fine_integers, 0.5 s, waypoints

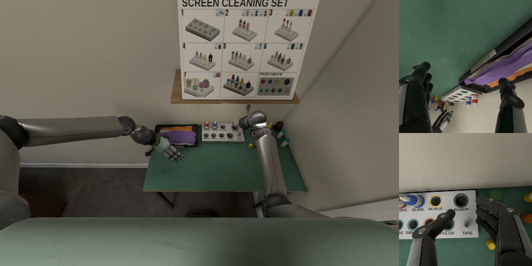R 671 -255 109, 54 2 -84, 2 -100 0, 39, tips 0 -29 145, 23 28 147, 0 28 147, -23 27 147. L 517 150 94, 23 -39 -89, 85 52 -1, 126, tips 0 75 145, 23 -74 147, 0 -74 147, -23 -74 147. Base. Head 0 54. Camera 128 1 784, 58 0 -81, 0 -100 0
67115,-25462,10896,-30030,-341,-8875,3914,0,-2915,14527,2303,2789,14700,0,2769,14652,-2303,2743,14651,51712,14989,9367,13267,23658,-3292,12610,0,7538,14490,2303,-7376,14661,0,-7376,14685,-2303,-7385,14670,0,0,0,13,9482

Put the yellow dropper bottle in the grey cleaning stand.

70079,-45459,9385,-30750,4818,-8521,3918,0,-2929,14521,2303,2736,14653,0,2784,14629,-2303,2754,14645,51749,14937,9361,13269,23666,-3287,12610,0,7505,14517,2303,-7382,14661,0,-7317,14717,-2303,-7402,14683,-1,-6,-3,13,9476
